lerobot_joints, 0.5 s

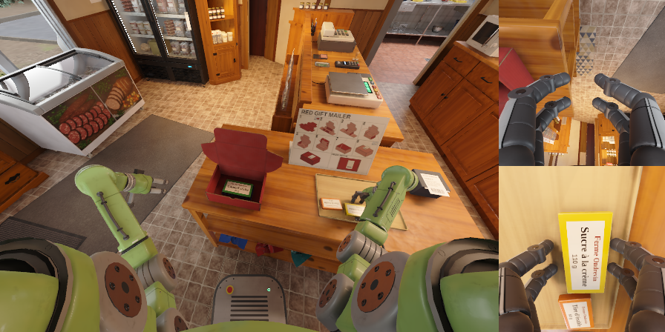R joints 42 -1 53 50 46 -129 -166, 421 -504 880, 0 1 -100, -99 17 0, 70, tips 19 -43 146, 18 44 147, -18 43 147, -18 -43 147. L joints 38 -26 70 75 69 -126 -88, 477 380 1000, 47 -15 -87, 23 97 -5, 30, tips 18 23 147, 18 -23 147, -18 -23 147, -18 23 147. Torso joints 759. Base. Head 0 52. Camera 108 -1 1599, 62 0 -79, 0 -100 0
{"right_j1.pos": 42.2, "right_j2.pos": -0.7, "right_j3.pos": 52.9, "right_j4.pos": 50.0, "right_j5.pos": 46.4, "right_j6.pos": -128.7, "right_j7.pos": -166.2, "right_grip.pos": 56, "right_thumb_x.pos": 18.6, "right_thumb_y.pos": -42.7, "right_thumb_z.pos": 146.4, "right_index_x.pos": 18.4, "right_index_y.pos": 43.6, "right_index_z.pos": 146.9, "right_middle_x.pos": -18.4, "right_middle_y.pos": 43.4, "right_middle_z.pos": 146.6, "right_ring_x.pos": -18.4, "right_ring_y.pos": -42.8, "right_ring_z.pos": 146.8, "left_j1.pos": 38.5, "left_j2.pos": -25.5, "left_j3.pos": 70.5, "left_j4.pos": 74.7, "left_j5.pos": 69.4, "left_j6.pos": -126.3, "left_j7.pos": -87.5, "left_grip.pos": 24, "left_thumb_x.pos": 18.2, "left_thumb_y.pos": 22.9, "left_thumb_z.pos": 146.9, "left_index_x.pos": 18.4, "left_index_y.pos": -22.8, "left_index_z.pos": 146.5, "left_middle_x.pos": -18.4, "left_middle_y.pos": -22.7, "left_middle_z.pos": 146.5, "left_ring_x.pos": -18.4, "left_ring_y.pos": 22.8, "left_ring_z.pos": 146.6, "t1.pos": 759.1, "forward.pos": 0.0, "left.pos": 0.0, "turn_left.pos": 0.0, "pan.pos": 0.0, "tilt.pos": 51.7}

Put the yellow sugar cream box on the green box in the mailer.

{"right_j1.pos": 42.2, "right_j2.pos": -0.8, "right_j3.pos": 52.5, "right_j4.pos": 50.3, "right_j5.pos": 46.0, "right_j6.pos": -128.1, "right_j7.pos": -166.6, "right_grip.pos": 41, "right_thumb_x.pos": 18.6, "right_thumb_y.pos": -31.7, "right_thumb_z.pos": 146.4, "right_index_x.pos": 18.4, "right_index_y.pos": 32.1, "right_index_z.pos": 146.6, "right_middle_x.pos": -18.4, "right_middle_y.pos": 32.4, "right_middle_z.pos": 146.6, "right_ring_x.pos": -18.4, "right_ring_y.pos": -32.5, "right_ring_z.pos": 146.6, "left_j1.pos": 38.4, "left_j2.pos": -25.5, "left_j3.pos": 70.4, "left_j4.pos": 74.7, "left_j5.pos": 69.3, "left_j6.pos": -126.3, "left_j7.pos": -87.5, "left_grip.pos": 24, "left_thumb_x.pos": 18.2, "left_thumb_y.pos": 23.0, "left_thumb_z.pos": 146.9, "left_index_x.pos": 18.4, "left_index_y.pos": -23.4, "left_index_z.pos": 146.6, "left_middle_x.pos": -18.4, "left_middle_y.pos": -23.0, "left_middle_z.pos": 146.9, "left_ring_x.pos": -18.4, "left_ring_y.pos": 23.4, "left_ring_z.pos": 146.7, "t1.pos": 759.1, "forward.pos": 0.0, "left.pos": 0.0, "turn_left.pos": 0.0, "pan.pos": 0.0, "tilt.pos": 51.7}
